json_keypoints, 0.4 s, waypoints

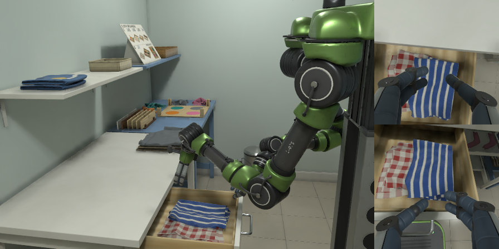R 313 -122 820, 62 -8 -78, 5 -99 15, 27, tips 0 -23 145, 12 22 146, -12 21 146. L 539 -119 866, 29 0 -96, -1 -100 0, 30, tips 0 24 146, 12 -22 147, -12 -23 147. Base. Camera 267 1079 1451, 19 -94 -28, -98 -19 -3
{"right": {"points": [238.8, -112.7, 914.3, 311.7, -99.0, 817.0, 314.3, -145.8, 823.9], "thumb": [0.0, -23.0, 145.2], "index": [11.5, 21.5, 146.3], "middle": [-11.5, 21.5, 146.3]}, "left": {"points": [503.9, -118.7, 981.0, 538.7, -144.0, 866.3, 539.3, -94.3, 866.3], "thumb": [0.0, 24.2, 146.0], "index": [11.5, -22.4, 146.5], "middle": [-11.5, -22.8, 146.8]}, "base": [0.0, 0.0, 0.000]}

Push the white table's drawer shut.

{"right": {"points": [211.6, -104.9, 912.5, 284.5, -92.8, 815.0, 297.0, -136.5, 830.7], "thumb": [0.0, -23.3, 145.1], "index": [11.5, 22.0, 146.2], "middle": [-11.5, 21.9, 146.2]}, "left": {"points": [505.3, -76.2, 1007.0, 540.1, -101.5, 892.2, 540.6, -51.7, 892.2], "thumb": [0.0, 24.4, 146.0], "index": [11.5, -22.8, 146.5], "middle": [-11.5, -23.2, 146.8]}}
